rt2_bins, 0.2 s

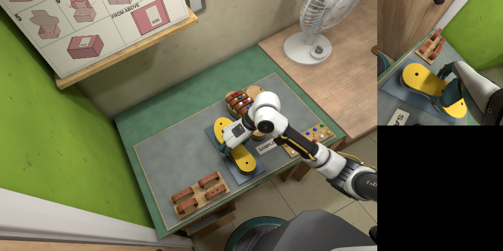R 410 -214 84, 9 -3 -100, 39 92 1, 54, tips 16 9 124, 23 76 125, 6 78 125, -10 43 56, -22 42 51. Base. Camera 215 59 896, 42 -26 -87, -75 -64 -17

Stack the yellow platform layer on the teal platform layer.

0 129 127 127 129 130 128 152 128 128 128 128 128 128 128 128 128 128 128 128 128 128 128 128 128 128
